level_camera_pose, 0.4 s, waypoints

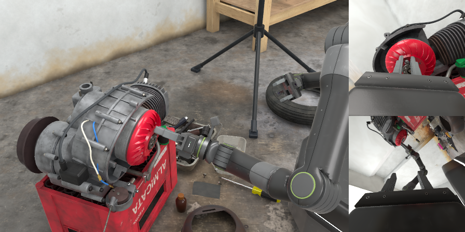R 391 802 1279, -63 -23 -74, 38 74 -56, 58. L -71 674 880, -90 -20 39, 20 60 77, 19. Camera 1117, -2 58 82, 100 4 0
R598700570437477426538574444058 L482668470410480539520560577019

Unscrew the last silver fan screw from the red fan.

R598701570437476426538574444058 L482669470410480539512573567008
